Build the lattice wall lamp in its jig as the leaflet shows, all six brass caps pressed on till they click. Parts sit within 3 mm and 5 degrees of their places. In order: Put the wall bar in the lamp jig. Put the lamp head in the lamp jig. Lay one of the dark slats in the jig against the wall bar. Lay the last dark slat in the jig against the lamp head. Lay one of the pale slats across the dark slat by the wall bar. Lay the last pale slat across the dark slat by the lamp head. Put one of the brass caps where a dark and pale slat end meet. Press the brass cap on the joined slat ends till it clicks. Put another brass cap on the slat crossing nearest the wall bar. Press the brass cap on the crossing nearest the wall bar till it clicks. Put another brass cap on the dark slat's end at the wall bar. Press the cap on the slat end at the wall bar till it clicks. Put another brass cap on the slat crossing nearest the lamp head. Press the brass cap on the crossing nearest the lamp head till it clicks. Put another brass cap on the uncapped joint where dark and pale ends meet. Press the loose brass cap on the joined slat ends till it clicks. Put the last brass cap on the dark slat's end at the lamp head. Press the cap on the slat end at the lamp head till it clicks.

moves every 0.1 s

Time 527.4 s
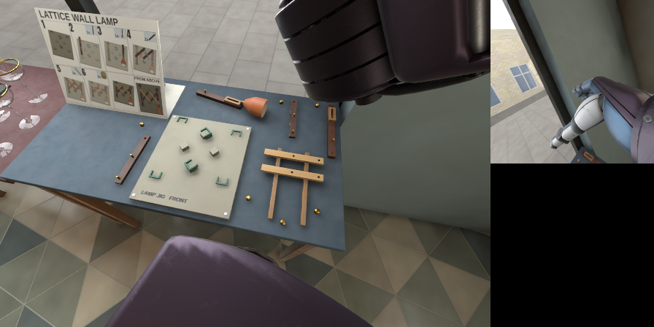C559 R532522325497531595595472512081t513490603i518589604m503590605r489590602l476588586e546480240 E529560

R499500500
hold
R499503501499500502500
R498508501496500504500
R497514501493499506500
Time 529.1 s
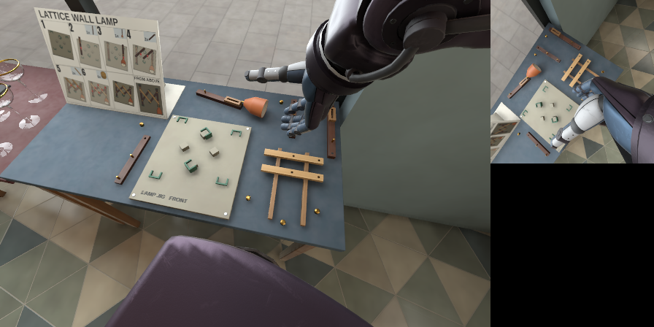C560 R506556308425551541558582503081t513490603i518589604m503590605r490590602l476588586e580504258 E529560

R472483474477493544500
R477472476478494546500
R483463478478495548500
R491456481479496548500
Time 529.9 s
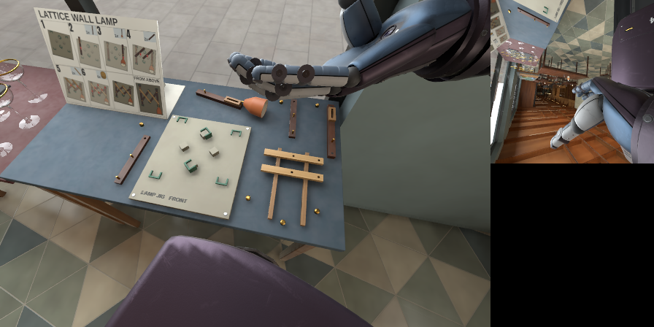C560 R506519296421450535439563452081t513490603i518589604m503590605r490590602l476588586e603549256 E529560

R557464513479508546500e510558474
R566475518478511544500e506557470
R573488521477512541500e503553466
R578500521475513538500e500548462
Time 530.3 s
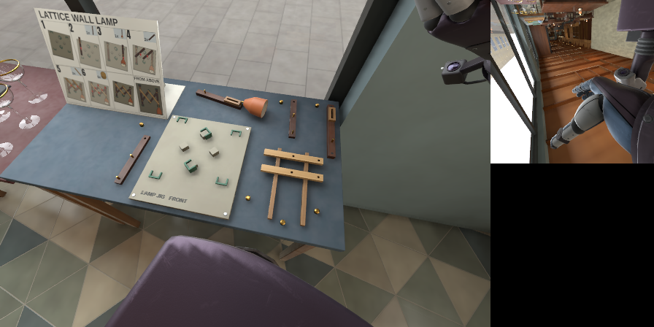C560 R537510304467432565411499454081t513490603i518589604m503590605r490590602l476588586e606571243 E529560

R578513519475514535500e498542459
R575525516474514532500e496536456
R571535512473513529500e494530454
R564541506473511526500e493523454
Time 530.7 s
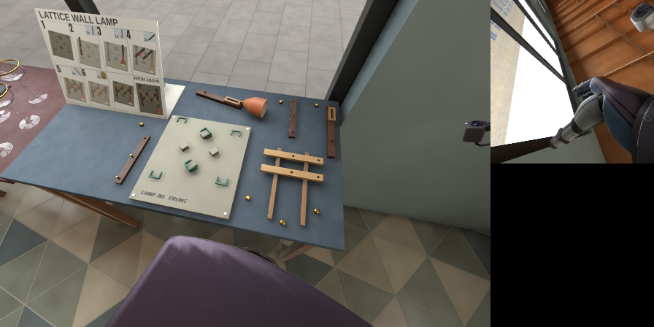C559 R569522311507457590417447482081t513490603i518589604m503590605r490590602l476588586e605585225 E529560

R555546501473510524500e492517455
R547549497473509521500
R538550493473506518500
R532551490473505517500e492502461
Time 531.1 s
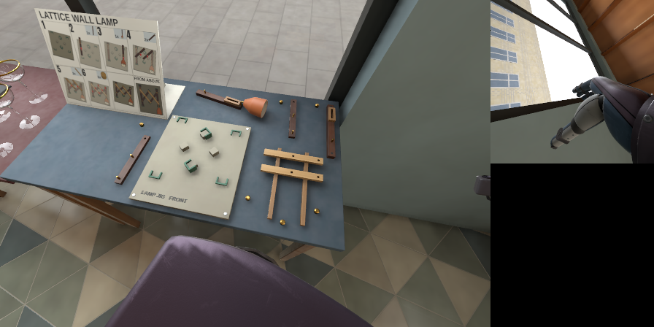C559 R589544310524500597436425515081t513490603i518589604m503590605r489590602l476588586e603589207 E529560

R527552487472505514500e492499464
R527555486470505510500e493495468
R529559483466506506500e495489471
R530560479465506503500e496488475
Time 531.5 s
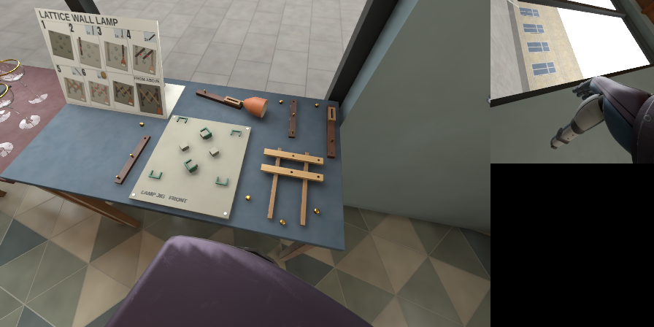C559 R602569303529545585448433553081t513490603i518589604m503590605r490590602l476588586e600587193 E529560

R529556474466506501500e497487480
R525549471468505501500e498487483
R521541469470504501500e499487486
R517534468473503501500e500486490
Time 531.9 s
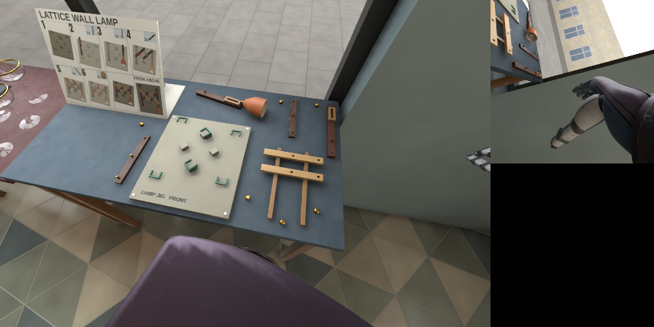C559 R612590289532577555453463580081t513490603i518589604m503590605r490590602l476588586e599582185 E529560

R513528469476502501500e500487490
R510523471479501502500
R507518474482501502500
R505514478484501501500
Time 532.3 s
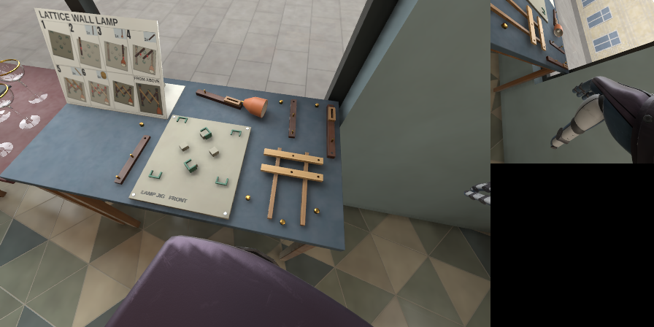C559 R616600276530590531455485588081t513490603i518589604m503590605r490590602l476588586e599577182 E529560

R503510482487500501500
R502507486490500501500
R501504491493500501500
R501502495
